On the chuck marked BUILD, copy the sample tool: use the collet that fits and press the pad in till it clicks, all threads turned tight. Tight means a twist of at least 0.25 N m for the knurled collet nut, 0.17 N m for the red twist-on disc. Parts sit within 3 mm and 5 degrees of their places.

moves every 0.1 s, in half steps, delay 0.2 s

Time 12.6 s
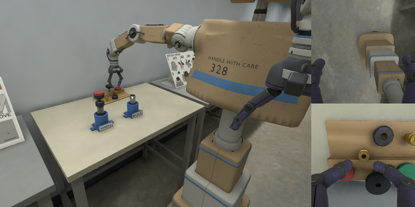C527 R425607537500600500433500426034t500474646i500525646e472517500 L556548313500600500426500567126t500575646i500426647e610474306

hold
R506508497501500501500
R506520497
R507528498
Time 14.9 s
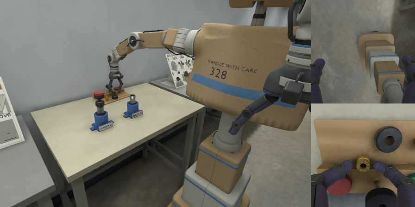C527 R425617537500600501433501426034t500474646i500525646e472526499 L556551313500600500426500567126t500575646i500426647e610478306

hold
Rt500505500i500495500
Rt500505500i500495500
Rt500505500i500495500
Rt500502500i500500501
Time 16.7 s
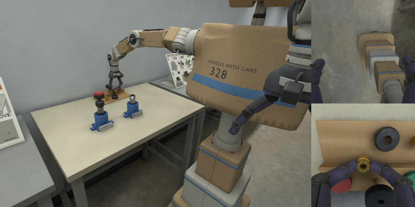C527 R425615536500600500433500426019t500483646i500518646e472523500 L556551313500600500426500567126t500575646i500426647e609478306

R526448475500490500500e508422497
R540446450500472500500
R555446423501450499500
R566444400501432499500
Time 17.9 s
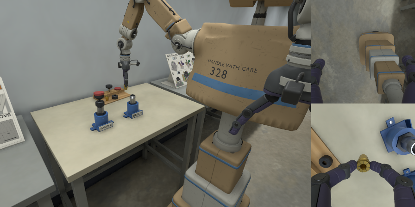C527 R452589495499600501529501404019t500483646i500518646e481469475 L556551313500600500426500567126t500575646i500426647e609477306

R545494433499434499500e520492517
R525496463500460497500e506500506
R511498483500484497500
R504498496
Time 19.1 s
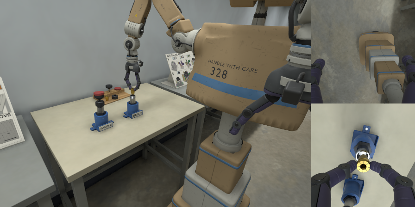C527 R466587472500600500583500444018t500483646i500518646e489465478 L556551313500600500426500567126t500575646i500426647e609477306

R504520499
R504512499
hold
hold
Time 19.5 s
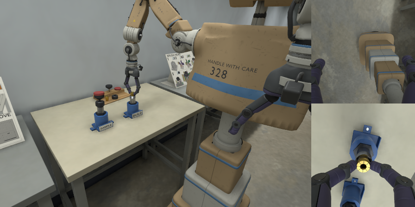C527 R465593472500600500583500444019t500483646i500518646e485471485 L556551313500600500426500567126t500575646i500426647e609478306

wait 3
R501496501
hold
hold
Rt500507498i500489497
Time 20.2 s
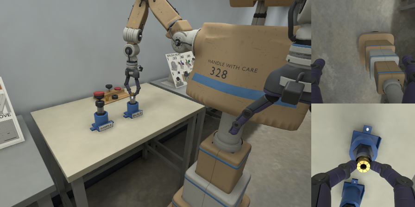C527 R465594472500600500583500444019t500483646i500518646e485472485 L556551313500600500426500567126t500575646i500426647e609478306

R503498500t500503499i500495499
R503494500t500499500i500501500
R503488500t500497500i500503500e509500511
R501472504t500495500i500505500e523492519
R496460510500496500500t500485500i500514500e533488523
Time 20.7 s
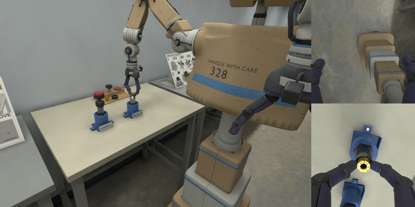C527 R465594472500600500583500444020t500482646i500519647e485472485 L556551313500600500426500567126t500575646i500426647e609478306

R481464531500486500500t500485500i500514500e529496525
R463480553499474499500
R442502577499466499500
R431520592500460500500
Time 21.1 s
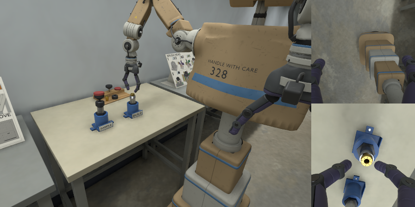C527 R463588475499600500585500447044t500469646i500530647e491470490 L556551313500600500426500567126t500575646i500426647e609478306

R426532600501456501500
R426538600501454501500
R426544600503454503500
R426548600503454503500
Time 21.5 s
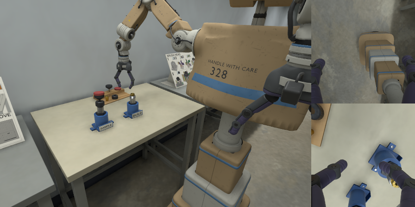C527 R449591493501600499596499473053t500465646i500535647e487477494 L556551313500600500426500567126t500575646i500426647e609478306

R430550596503458503500
R434554589500462503500
R453556563500470503500
R472556540503480503500
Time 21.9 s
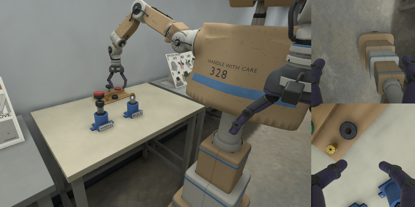C527 R434601513501600499600499504053t500465646i500535647e476493496 L556551313500600500426500567126t500575646i500426647e609478305

R492534517503490503500
R500512506
hold
hold
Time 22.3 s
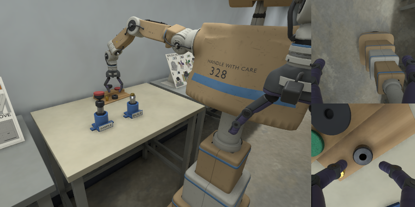C527 R426612522501600499598499520053t500465646i500535647e471509497 L556551313500600500426500567126t500575646i500426647e610478305

hold
hold
hold
R506496497
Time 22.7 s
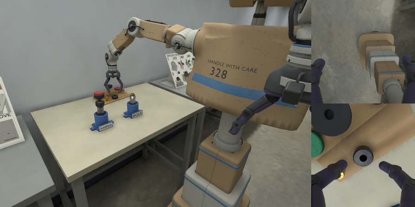C527 R426612522500600500598500520053t500465646i500535647e471510497 L556551313500600500426500567126t500575646i500426647e610478305

hold
hold
R504496501
hold
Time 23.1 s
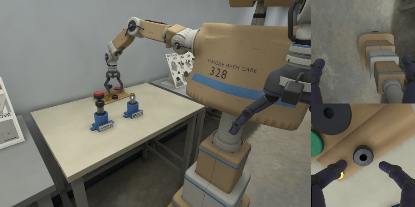C527 R426612522500600500598500520053t500465646i500535647e471509497 L556551313500600500426500567126t500575646i500426647e610478305

R504508501
R504530501
R504544501
R504542501
R504528501
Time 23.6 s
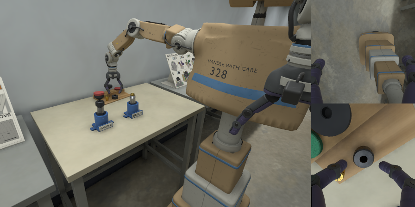C527 R426615522501600500598500520053t500465646i500535647e471512497 L556551313500600500426500567126t500575646i500426647e610478305

hold
hold
R506494497500500503500
hold
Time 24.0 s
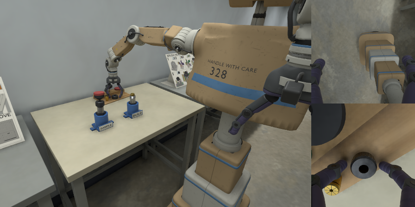C527 R426622523501600500598499520053t500465646i500535647e471519497 L556551313500600500426500567126t500575646i500426647e610478305

hold
hold
hold
hold
R507492501
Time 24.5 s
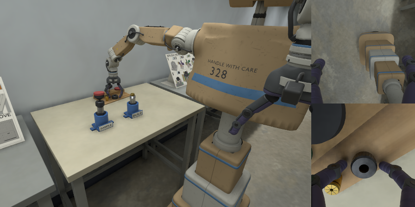C527 R426622522500600500598500520053t500465646i500535647e471519498 L556551313500600500426500567126t500575646i500426647e610478305

hold
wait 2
Rt500505500i500495500
hold
Rt500505500i500495500
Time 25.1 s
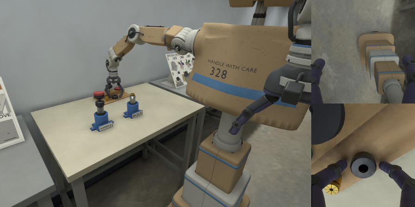C527 R426622522500600500598500520053t500465646i500535647e471518498 L556551313500600500426500567126t500575646i500426647e610478305

Rt500505500i500495500
Rt500505500i500495500
Rt500505500i500495500
Rt500501500i500498500
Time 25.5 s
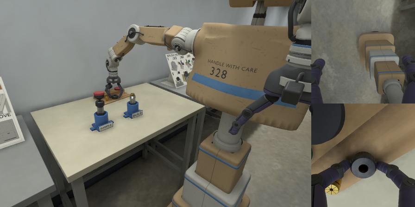C527 R426622522500600500598500520041t500472646i500529647e471518498 L556551313500600500426500567126t500575646i500426647e610478305

Rt500504499i500492498
Rt500509498i500486496
Rt500511497i500482495
R507492498i500484495
R507480498t500512497i500482495
R506464497501500499500
R511444491501496499500
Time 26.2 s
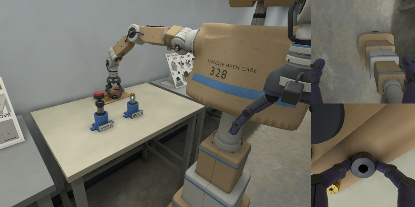C527 R426622522500600500598500520037t500473646i500527647e471518498 L556551313500600500426500567126t500575646i500426647e610478305

R519426480500488500500
R537418458500470500500
R555422440499452499500
R566430422499436499500
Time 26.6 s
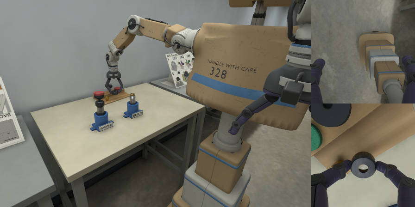C527 R428610519500600500597500525036t500474646i500527647e472507497 L556551313500600500426500567126t500575646i500426647e610478305

R571440415499426499500
R572446411500418497500
R573450407500414497500
R573456407499414499500
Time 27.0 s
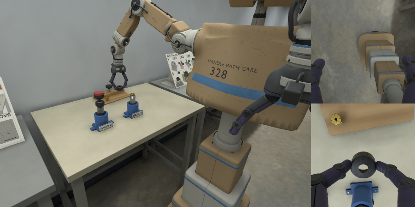C527 R441597504499600501575500566036t500474646i500527647e477484490 L556551313500600500426500567126t500575646i500426647e609478305

R575462405497414497500e533444460
R572472411497418497500e538460489
R568482418499422499500e534476514
R555490434499430499500e523494525
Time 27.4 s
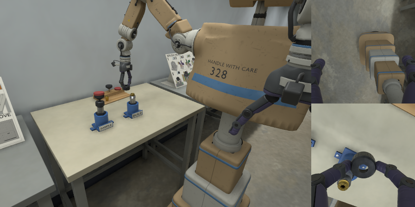C527 R454590487499600501533500594036t500474646i500527647e483469479 L556551313500600500426500567126t500575646i500426647e609478306

R540494450500442497500e513504527
R523498470500464497500e505508518
Re499504507
R504496499
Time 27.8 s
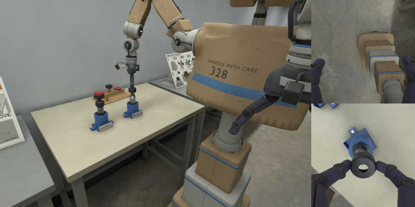C527 R465588472500600500480500598036t500474646i500527647e489466483 L556551313500600500426500567126t500575646i500426647e609477306

hold
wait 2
R501498501
R500498500
hold
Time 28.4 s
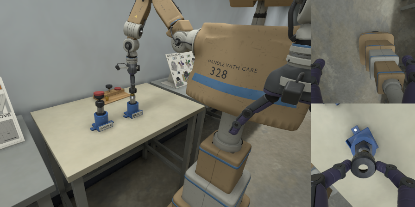C527 R466588472501600500478500598036t500474646i500527647e489467484 L556551313500600500426500567126t500575646i500426647e609478306

hold
hold
R504504501499474501500e500516525
R504510501499448501500e499530547
R506516503499430501500e494532538
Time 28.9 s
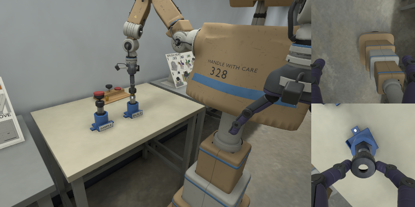C527 R466588472501600500478500598036t500474646i500527647e489467484 L556551313500600500426500567126t500575646i500426647e609478306

R503514503501424501500e486522514
R503514500501420501500e484514502
R503510497500428500500
R504508499500448500500
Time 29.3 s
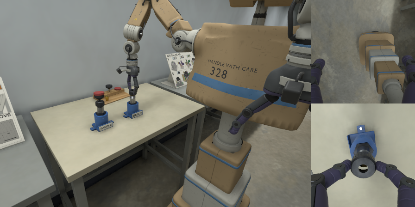C527 R466591472500600499444501583036t500474646i500527647e488472491 L556551313500600500426500567126t500575646i500426647e609478306

R504504501500474500500
R503502503500522500500
R503498503500568500500
R503498503500602500500
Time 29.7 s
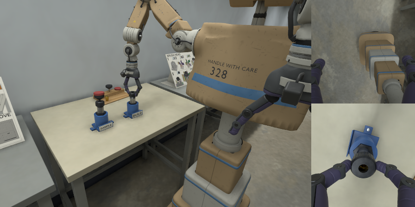C527 R466594472500600500414500552036t500474646i500527647e486474491 L556551313500600500426500567126t500575646i500426647e609478306

R503498500500616500500
R504498501501620501500e497504500
R503498503501622501500
R503498503500622500500
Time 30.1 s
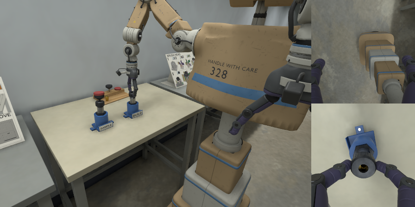C527 R466594472500600500460501592036t500474646i500527647e486475492 L556551313500600500426500567126t500575646i500426647e609477306

R504498501500620500500
R504498501500622500500e497504500
R504498501500622500500
R504498501500624500500
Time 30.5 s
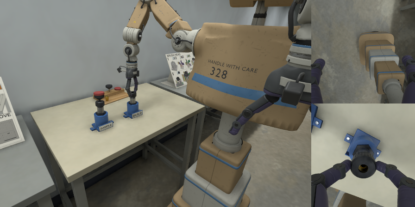C527 R465594472500600500543500590036t500474646i500527647e487476493 L556551313500600500426500567126t500575646i500426647e609478306

R504498501500622500500
R504498501500620500500
R504498501500624500500e496504499
R506498500500622500500
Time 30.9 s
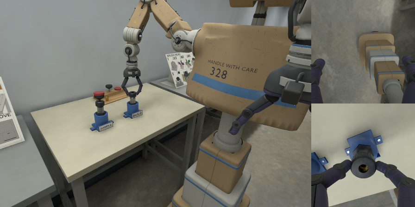C527 R465594472500600500593500536036t500474646i500527647e487476494 L556551313500600500426500567126t500575646i500426647e609478306

R506498500500622500500
R506498500500622500500
R506498500500620500500
R504498499500622500500
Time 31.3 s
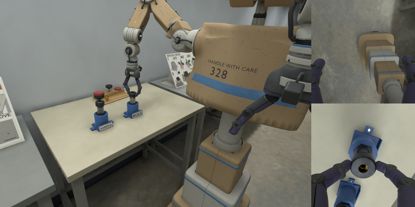C527 R466594472500600500582500443036t500474646i500527647e487477495 L556551313500600500426500567126t500575646i500426647e609478306

R504498499499622499500e497504500
R503498500497622500500
R503498500500622500500
R504498499500622500500
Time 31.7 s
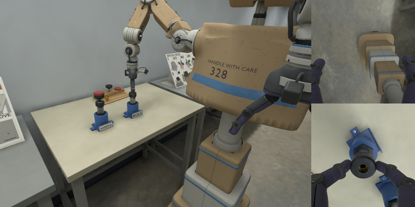C527 R466594472500600500510500401036t500474646i500527647e487477496 L556551313500600500426500567126t500575646i500426647e609478306

R503498500500622500500
R503498500499624501500e496504501
R503498500499620501500
R503498500500608500500
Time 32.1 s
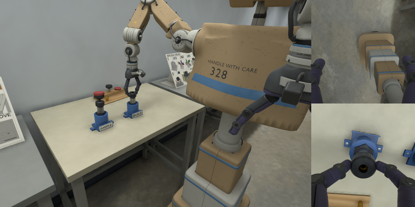C527 R466594472500600500431500428036t500474646i500527647e488478496 L556551313500600500426500567126t500575646i500426647e609478306

R503498500500588500500
R503498500500552500500
R503498500499522501500
hold
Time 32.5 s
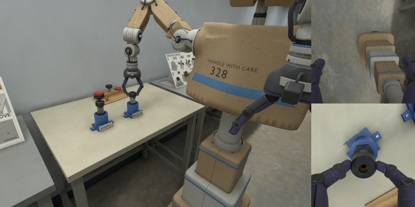C527 R466594472500600500400500494036t500474646i500527647e487479497 L556551313500600500426500567126t500575646i500426647e609477305

hold
Rt500509497i500487497
R504496501t500503499i500496499
R504494501t500499500i500501500
R503488500t500497500i500503500
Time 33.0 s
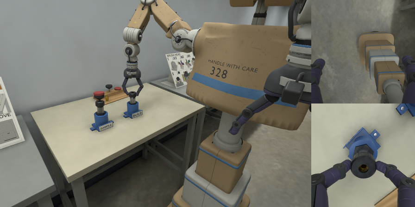C527 R466594472500600499400500504036t500474646i500527647e487479497 L556551313500600500426500567126t500575646i500426647e609477305

R503472500501498499500t500495500i500504500
R501456501501492499500t500488500i500510500
R497456511500472500500t500491500i500508500
R491466524500450500500i500505500
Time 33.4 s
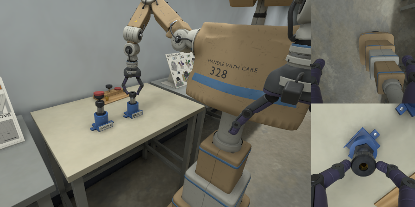C527 R466592472500600500400500503043t500471646i500530647e489477497 L556551313500600500426500567126t500575646i500426647e609477305

R481482543500434500500t500499500
R471492559500426500500e507496498
R465498574500420500500
R461502584500414500500
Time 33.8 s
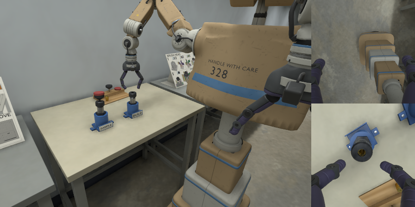C527 R464585477500600500404500473058t500462646i500537647e494472497 L556551313500600500426500567126t500575646i500426647e609477306

R459504588500408500500
R459506591501404501500
R459508591501402501500
R459510588501406501500
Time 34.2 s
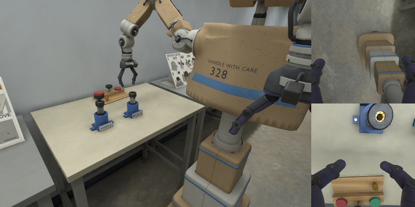C527 R455586493501600499435500424058t500462646i500537647e494474498 L556551313500600500426500567126t500575646i500426647e609478306

R458510590501404501500e457530489
R458508590501406501500
R459508588501410501500
R458510587500416503500
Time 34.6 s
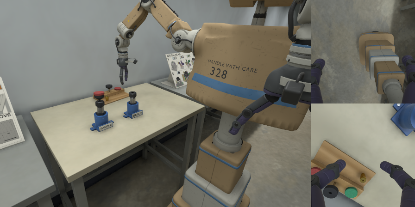C527 R447588509501600499489500401058t500462646i500537647e487479497 L556551313500600500426500567126t500575646i500426647e609478306

R463516581500420503500
R469522570501430501500
R478532548501448501500
R488536527501464501500
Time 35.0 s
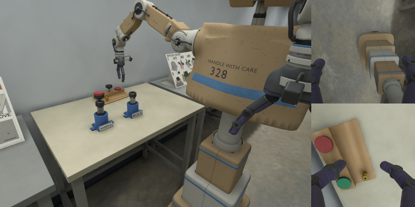C527 R438591527501600499550499413058t500462646i500537647e479490498 L556551313500600500426500567126t500575646i500426647e609478305

R497524511500482503500
R501508504
hold
R503496500501500501500
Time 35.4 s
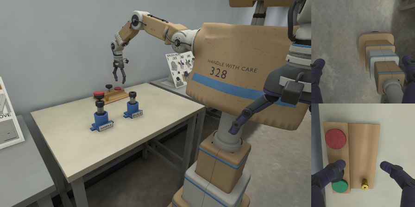C527 R433598536501600500577499436058t500462646i500537647e476501500 L556551313500600500426500567126t500575646i500426647e610478305

hold
hold
R504498499 B501499501
B506492501
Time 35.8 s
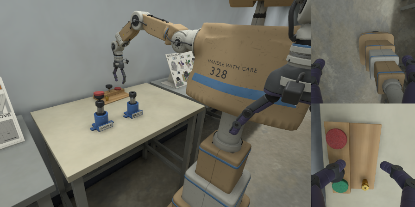C527 R433598537500600500577500436058t500462646i500537647e476501500 L556551313500600500426500567126t500575646i500426647e610478305

B515480500
B524469499
B527464499
B525467500
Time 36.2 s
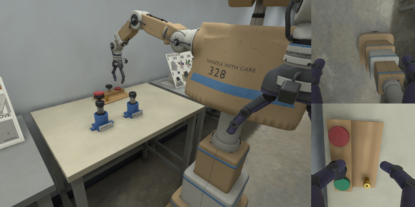C527 R430597536500600500577501436058t500462646i500537647e471501500 L553551313500600500426500567126t500575646i500426647e605478306

B517478500
hold
hold
hold
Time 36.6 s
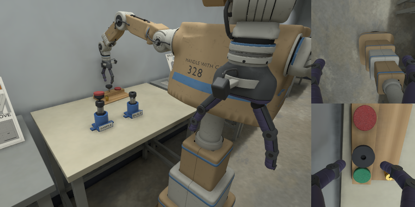C527 R411600538501600500577499436058t500462646i500537647e456500502 L534551315501600500426501567126t500575646i500426647e589478307

hold
hold
R496502501
hold
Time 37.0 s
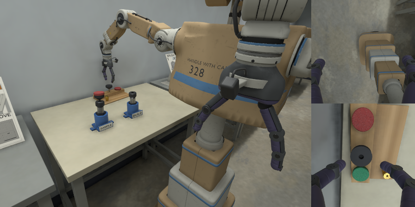C527 R414597538500600500577500436058t500462646i500537647e455500502 L537551314500600500426500567126t500575646i500426647e589478307

hold
hold
hold
R503522500
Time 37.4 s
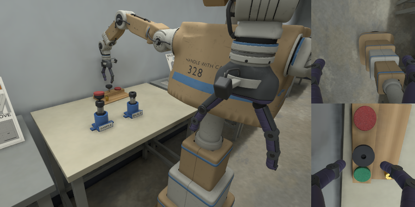C527 R412598538500600500577500436058t500462646i500537647e455500502 L536551315500600500426500567126t500575646i500426647e589478307

R504544501
R504548501
R504534501
R504518499
